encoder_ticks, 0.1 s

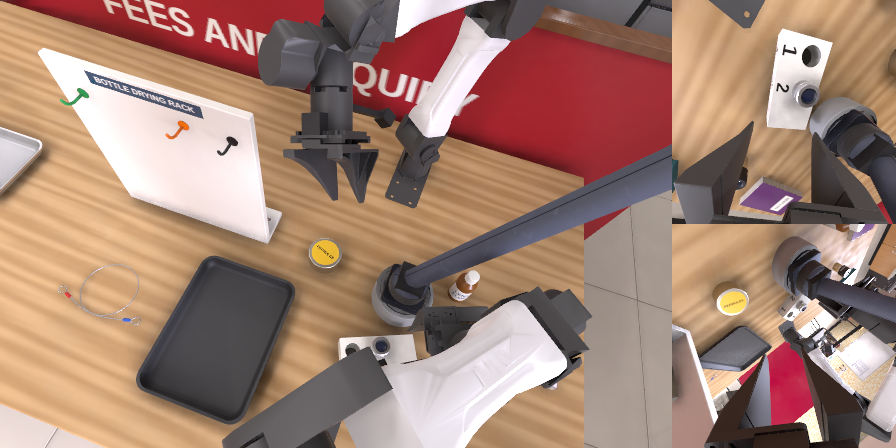R joints 49 -16 112 60 47 -19, 139 -48 184, -33 67 -67, -88 4 47, 43. L joints 130 -5 121 61 99 -25, -43 107 71, 10 -14 -99, 42 -89 16, 75. Camera 67 284 661, 12 -50 -86, -93 -37 8
2604,1867,3325,2736,2580,1833,43,3528,1994,3430,2741,3177,1765,75

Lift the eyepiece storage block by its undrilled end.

2604,1867,3325,2736,2580,1833,43,3482,2003,3452,2711,3152,1727,75
